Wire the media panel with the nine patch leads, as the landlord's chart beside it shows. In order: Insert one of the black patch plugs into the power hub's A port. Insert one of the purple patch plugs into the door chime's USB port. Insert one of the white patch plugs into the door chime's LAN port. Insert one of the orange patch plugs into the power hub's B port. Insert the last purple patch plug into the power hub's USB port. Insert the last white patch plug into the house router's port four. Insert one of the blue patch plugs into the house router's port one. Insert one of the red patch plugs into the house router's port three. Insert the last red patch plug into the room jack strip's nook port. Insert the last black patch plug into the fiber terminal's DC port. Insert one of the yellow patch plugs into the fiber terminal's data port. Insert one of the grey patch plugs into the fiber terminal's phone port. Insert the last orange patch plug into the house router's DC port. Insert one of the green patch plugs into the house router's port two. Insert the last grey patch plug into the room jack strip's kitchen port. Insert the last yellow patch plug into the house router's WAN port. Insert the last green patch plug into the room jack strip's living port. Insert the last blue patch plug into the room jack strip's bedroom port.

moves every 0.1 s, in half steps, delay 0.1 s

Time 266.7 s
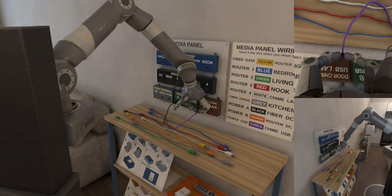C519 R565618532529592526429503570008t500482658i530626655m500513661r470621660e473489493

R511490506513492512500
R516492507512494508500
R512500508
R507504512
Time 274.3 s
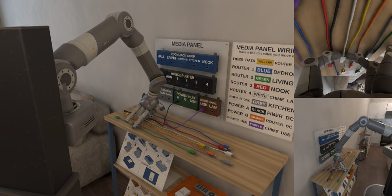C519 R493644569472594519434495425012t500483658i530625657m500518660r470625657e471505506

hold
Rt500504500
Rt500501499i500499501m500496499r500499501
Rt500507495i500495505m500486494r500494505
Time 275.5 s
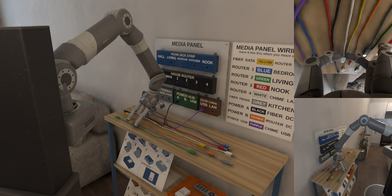C519 R493640569472594519433495426009t500485659i530609669m500517659r470607670e470503505

R500480500i500498501r500492504
Rr500493503
Ri500498501r500494503
Ri500496502
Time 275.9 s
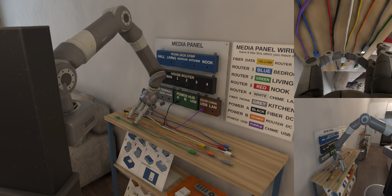C519 R493637569472594519433495426009t500485659i530606671m500517659r470597675e469500504

hold
Ri500512492r500515492
Ri500514491r500515492
Ri500514490r500515491
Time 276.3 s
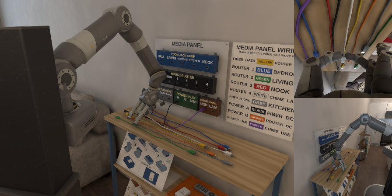C519 R493637569472594519433495426009t500485659i530610669m500517659r470603673e469500505

Ri500510492r500514490
Ri500509492r500514490
Ri500507493r500513490
hold
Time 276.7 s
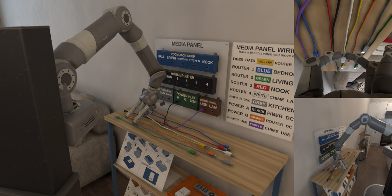C519 R493637569472594519433495426009t500485659i530623658m500517659r470621660e469500505

hold
hold
hold
R512462491500508500500
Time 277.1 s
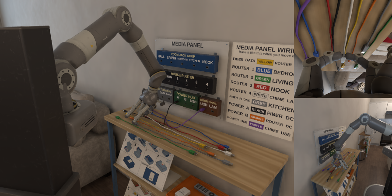C519 R493637569472594519433495426009t500485659i530626655m500517659r470625657e469500505

R524430480500516500500
R539432468500524500500
R550458457501532502500
R556472455501534502500
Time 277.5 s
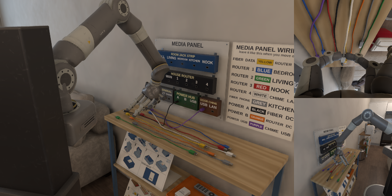C519 R499625564475594523423495436009t500485659i530626655m500517659r470625657e468491500

R556474455500534500500
R554474456500536500500
R552474456500534500500e511474468
R556474455500534500500
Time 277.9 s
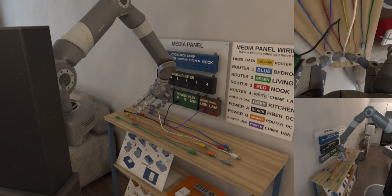C519 R512619555482594530409495459009t500485659i530626655m500517659r470625657e470485493

R555474453500534500500
R553476454500534500500
R554480456500536500500
R554486456500536500500
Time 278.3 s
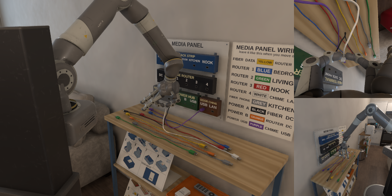C519 R524614545490594534401495485008t500485659i530626655m500517659r470625657e471480486

R554490456500534500500
R554496456500534500500
R553502454500534500500
R553506454499534498500
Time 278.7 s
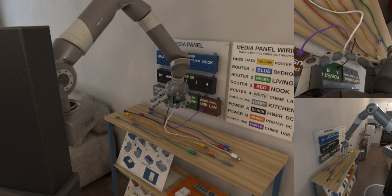C519 R536612535499593536401494512008t500485659i530626655m500517659r470625657e473478483

R554506456499536498500
R554506456500536500500
R556506455500534500500e519506488
R554506456501534497500
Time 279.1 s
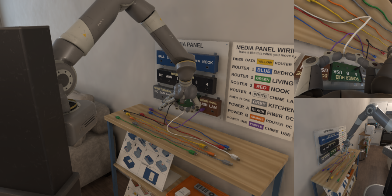C519 R549614525509593534408494539008t500485659i530626655m500517659r470625657e476479481

R554506456501536497500
R558510461499536498500
R563512469499532498500
R563514497500522500500
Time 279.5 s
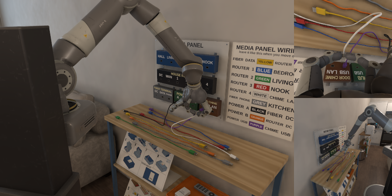C519 R562616516518593531422495562008t500485659i530626655m500517659r470625657e480481480

R555516520500512500500
R533512524
R513506512
R503500503
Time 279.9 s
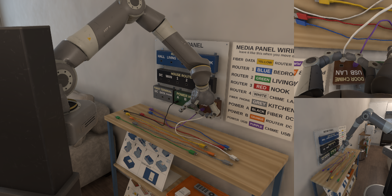C519 R572619519520593529427494568008t500485659i530626655m500517659r470625657e484489484

hold
R501500502
hold
hold
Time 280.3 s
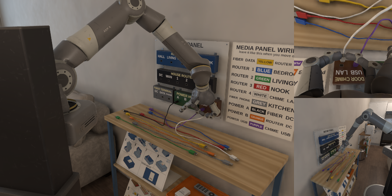C519 R572619519521593530427495568008t500485659i530626655m500517659r470625657e484490485

R512492508
R521488515501502497500
R518494514
R511502513
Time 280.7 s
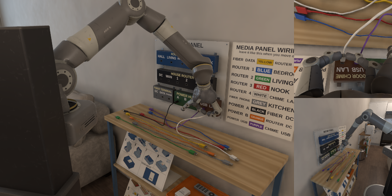C519 R575617521522593530427495568008t500485659i530626655m500517659r470625657e484491485

R508504510
R508504510
R507502508
R507500508
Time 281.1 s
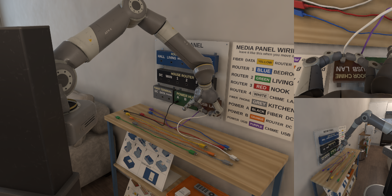C519 R577618523522593530427495568008t500485659i530626655m500517659r470625657e485493486

hold
hold
hold
hold
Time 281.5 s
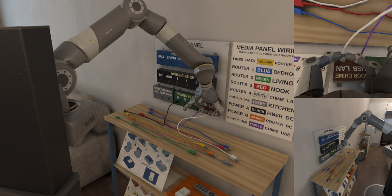C519 R577618524522593530427495569008t500485659i530626655m500517659r470625657e485494487

R506500504
R510500509
R511500511
R512498515
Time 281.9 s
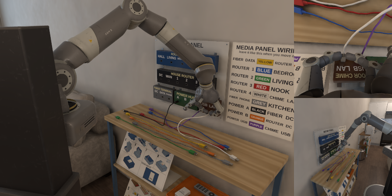C519 R578618524522593530427495568008t500485659i530626655m500517659r470625657e486495487

R515498516
R515498518
hold
R511498511502500499500
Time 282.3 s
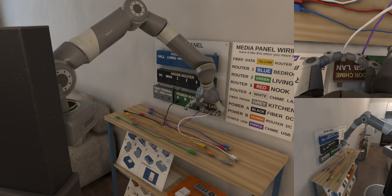C519 R579618525522593530427495568009t500485658i530626655m500517660r470625657e486496488

hold
hold
R505500507500500500500t500508495i500500501m500487494
R501500502t500501500i500501500m500499500r500501500
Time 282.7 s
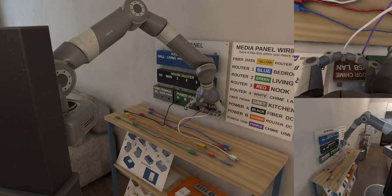C519 R579618525522593530427495568009t500485658i530626655m500517660r470625657e487496487

Rt500498500i500499500m500501500r500501500
R501500502t500497500i500501498m500503500
Rt500495500i500500499m500504500r500499501
Rm500504500
